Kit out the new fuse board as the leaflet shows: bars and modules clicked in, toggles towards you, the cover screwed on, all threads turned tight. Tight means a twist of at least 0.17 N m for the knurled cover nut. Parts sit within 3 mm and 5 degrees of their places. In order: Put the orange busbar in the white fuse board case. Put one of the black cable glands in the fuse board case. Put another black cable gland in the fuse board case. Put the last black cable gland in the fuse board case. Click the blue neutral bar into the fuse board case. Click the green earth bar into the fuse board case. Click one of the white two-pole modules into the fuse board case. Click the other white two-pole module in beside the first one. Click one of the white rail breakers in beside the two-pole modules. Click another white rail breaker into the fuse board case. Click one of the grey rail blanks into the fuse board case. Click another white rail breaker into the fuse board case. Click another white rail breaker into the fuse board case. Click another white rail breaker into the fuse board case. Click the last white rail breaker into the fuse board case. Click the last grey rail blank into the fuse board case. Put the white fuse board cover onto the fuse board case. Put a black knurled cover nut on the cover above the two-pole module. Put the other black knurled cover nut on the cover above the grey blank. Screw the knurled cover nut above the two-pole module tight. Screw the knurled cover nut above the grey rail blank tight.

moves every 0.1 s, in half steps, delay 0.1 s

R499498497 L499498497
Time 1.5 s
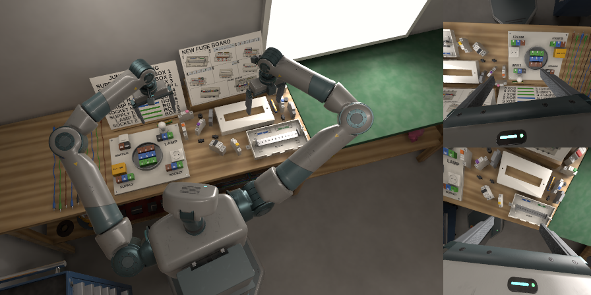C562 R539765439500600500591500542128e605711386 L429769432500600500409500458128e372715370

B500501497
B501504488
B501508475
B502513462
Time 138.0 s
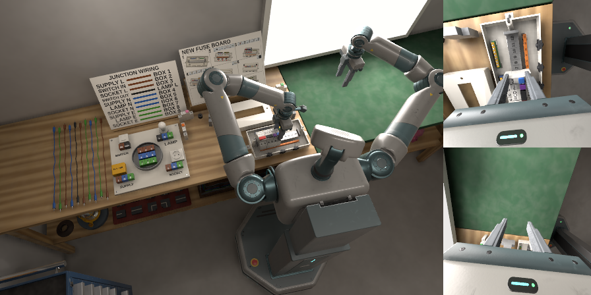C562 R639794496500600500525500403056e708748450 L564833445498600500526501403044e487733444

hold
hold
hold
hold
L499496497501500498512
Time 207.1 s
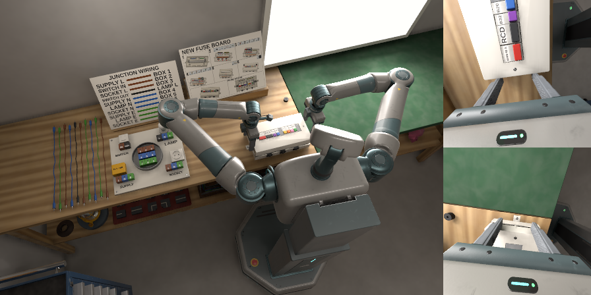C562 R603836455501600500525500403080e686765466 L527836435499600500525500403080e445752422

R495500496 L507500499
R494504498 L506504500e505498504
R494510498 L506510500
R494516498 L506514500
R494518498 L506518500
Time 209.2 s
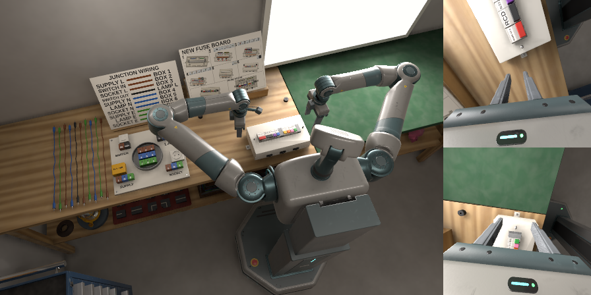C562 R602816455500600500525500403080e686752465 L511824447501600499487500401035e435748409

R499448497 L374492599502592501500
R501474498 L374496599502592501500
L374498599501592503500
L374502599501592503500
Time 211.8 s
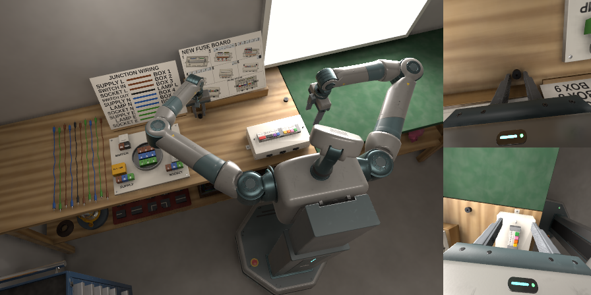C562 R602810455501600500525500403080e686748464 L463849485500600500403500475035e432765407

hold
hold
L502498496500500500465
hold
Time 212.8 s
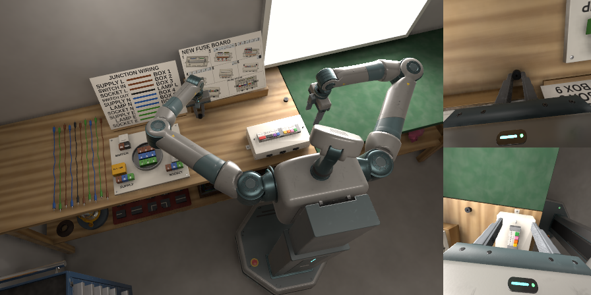C562 R602810455501600500525500403080e686748464 L463848485500600500403500475023e432765407

L520418484500484500500
L549400462500458500500e495452487
L578390439500432500500e495442485
L601400421500410500500e497444486
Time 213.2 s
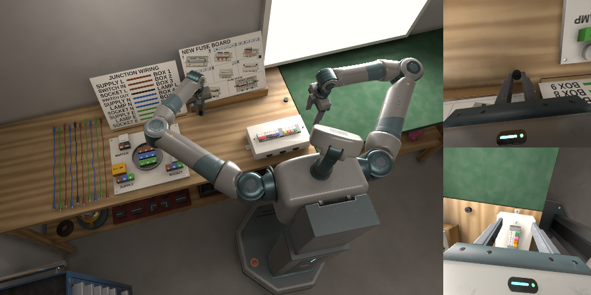C562 R602810455501600500525500403080e686747465 L467837482500600500407500464023e431758405

L614416411498400499500e500448489
L618440406498396499500
L620464405498394499500
L619482405498394499500
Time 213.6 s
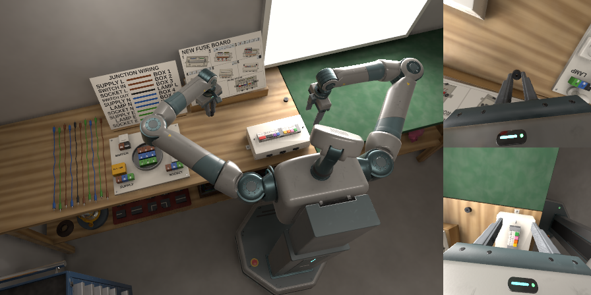C562 R602810455501600500525500403080e686748465 L484824470499600501437500422023e431751403

L618492406499394497500
R501498498 L618496406499394497500e524478530
L617498408499396497500e530472537
L617498408499396497500
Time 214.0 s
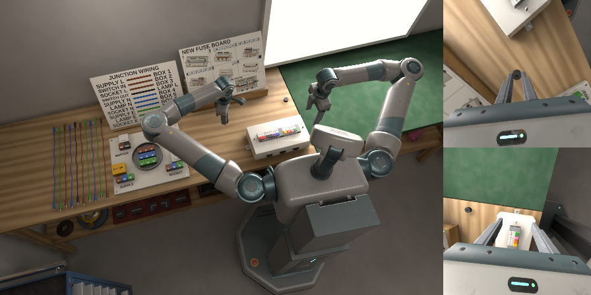C562 R602810455501600500525500403080e686748465 L502822456499600501489501401023e434747407

L617500408499398497500
L616500410499398497500
L608502415498404499500e562472565
L589510429498418499500e559478560
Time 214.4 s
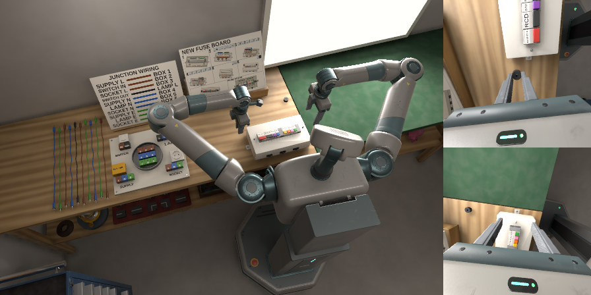C562 R602810455501600500525500403080e686748465 L520822442500600501542501409023e442742416

L565516445498440499500e548486546
L538514466499464497500
hold
hold
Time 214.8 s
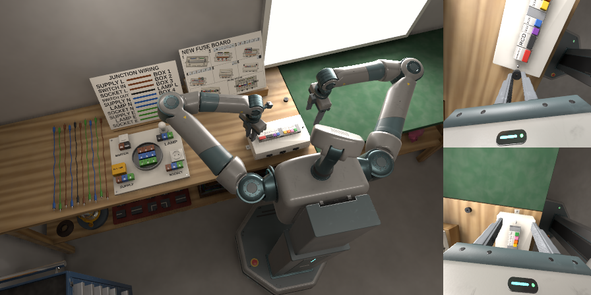C562 R602810455500600500525500403080e686748465 L530825434500600500568500427023e448740421

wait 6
L499500497
hold
hold
L507500505500498500500
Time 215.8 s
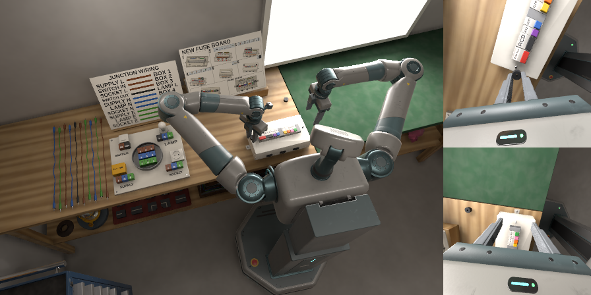C562 R602810455500600500525500403080e686748464 L530825434500600500570500428023e448740421

L512502512
L516508513
L514514513501498503500
L510520507
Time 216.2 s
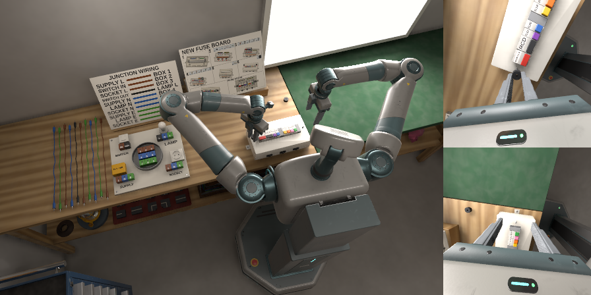C562 R602810455500600500525500403080e686748465 L532826436500600500570500429023e450741424

L506522502
L503522499
L501520498501500498500
L499516497
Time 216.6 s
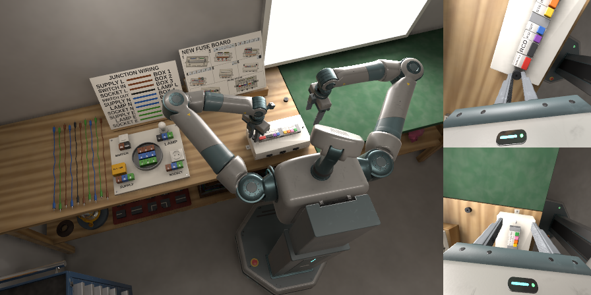C562 R602810455500600500525500403080e686748465 L533830436499600500571500429023e451743426

L499512497500506500500
L498506499500534500500
L497504501500568500500e498504499
L497504503500604500500
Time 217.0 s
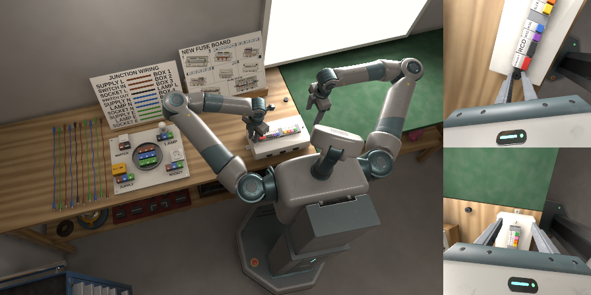C562 R602810455500600500525500403080e686748465 L533831436500600500560500420023e451745425

L498504506500628500500
L498504506500636500500
L500504506500628500500e501510503
L500502504500594500500
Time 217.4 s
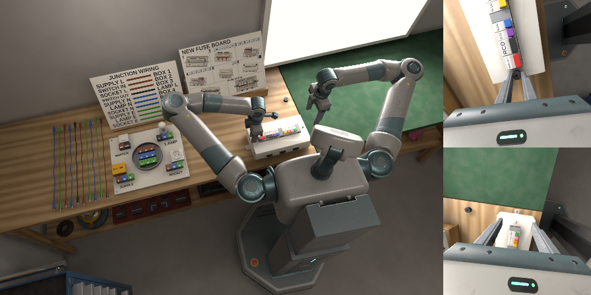C562 R602810455500600500525500403080e686748465 L532831437500600500498500400023e450746425

hold
hold
hold
hold
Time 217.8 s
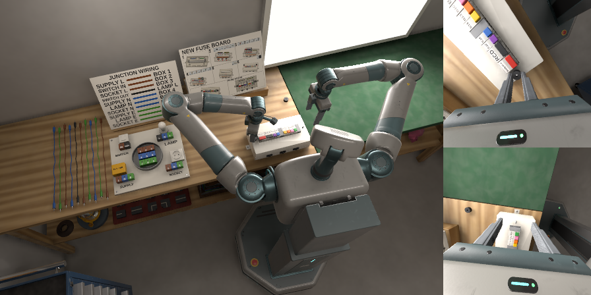C562 R602810455500600500525500403080e686748464 L532831438500600500475500403023e450746425

hold
R521478502 L501502498500502500510
R545458506 L499500497500502500507
R590442514
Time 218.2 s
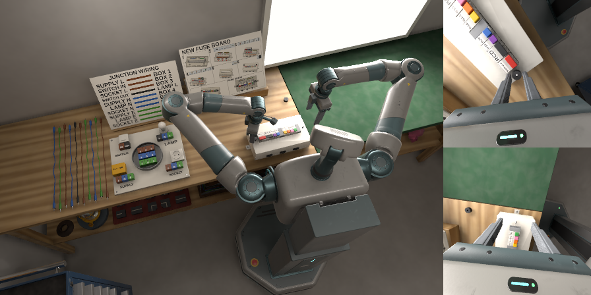C562 R604808455500600500525500403080e688747463 L532831438500600500474500403032e450746425

R629440518 L501492498
R658456521e644514400 L501478498
R673474523e649526385 L504462502
R674490524 L513456514
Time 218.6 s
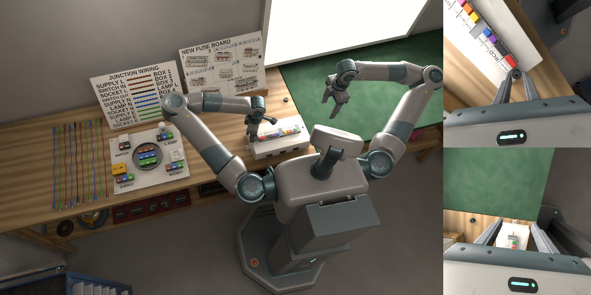C562 R626800459500600500525500403080e709748449 L532829438500600500473500404030e450744425

R668496523 L526462535
R642498519 L551474569
R609500515 L573486600
R566500508 L589494622
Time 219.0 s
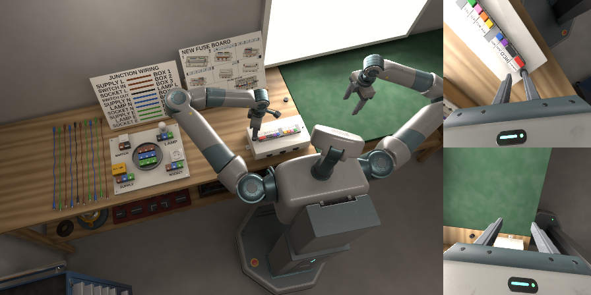C562 R649800462499600500525500403080e726754432 L539824446500600500474500404030e457742430

L598498633
L602500639e619510574
L604500639
L603498641
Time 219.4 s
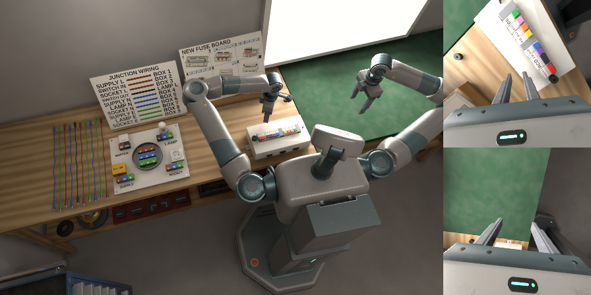C562 R653800463500600500525500403080e728755429 L554824468500600499474499404030e475743442

L603500641
L603504641
L603516641
L599546635
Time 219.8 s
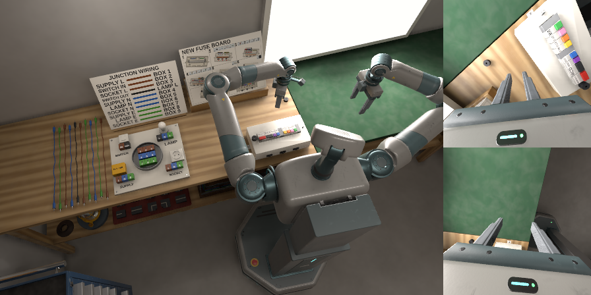C562 R654800463500600500525500403080e728755429 L570825490500600498474498404030e496747450

L590578625504500500500
L570590597
L548582566
L524554536
